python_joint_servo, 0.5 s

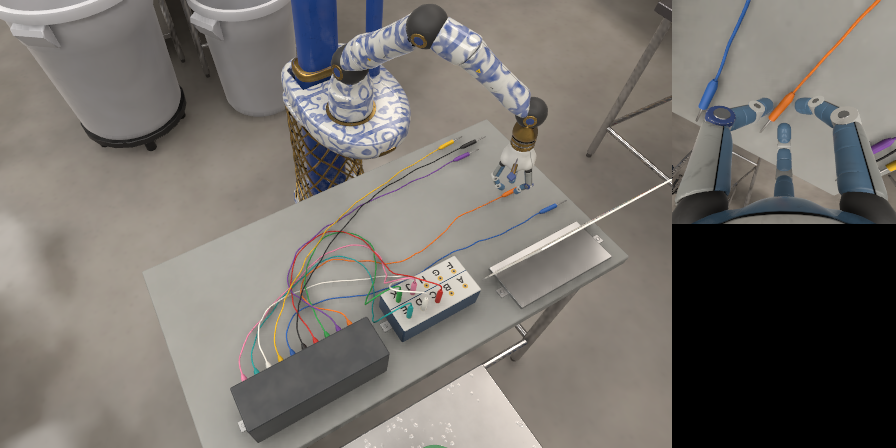R joints -14 41 21 88 -22 49 -143, 545 243 930, 10 0 -99, -99 -11 -10, 30, tips 0 -23 147, 20 11 146, -20 12 146. Torso joints 553. Base. Camera 1080 -560 2007, -51 24 -83, 47 88 -4
arm.servo_j([-0.242, 0.721, 0.362, 1.540, -0.384, 0.862, -2.500])
arm.gripper.move(0.030)
arm.move_thumb(0.000, -0.023, 0.147)
arm.move_index(0.020, 0.011, 0.146)
arm.move_middle(-0.020, 0.012, 0.146)
torso.move(0.553)
base.move(0.000, 0.000, 0.000)

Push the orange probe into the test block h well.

arm.servo_j([-0.251, 0.764, 0.342, 1.584, -0.413, 0.776, -2.471])
arm.gripper.move(0.020)
arm.move_thumb(0.000, -0.019, 0.146)
arm.move_index(0.016, 0.009, 0.145)
arm.move_middle(-0.017, 0.010, 0.145)
